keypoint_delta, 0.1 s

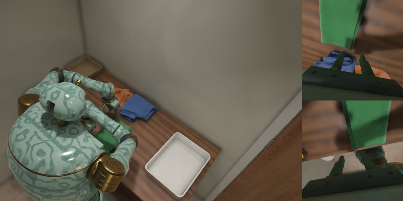R -264 1144 718, -9 99 -12, 79 0 -62, 51. L -125 1148 896, 16 99 4, -78 10 62, 44. Base. Camera 1249, 8 75 66, 99 -10 0

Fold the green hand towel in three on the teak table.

R500500500 L488507510520501483511491490 B500500500
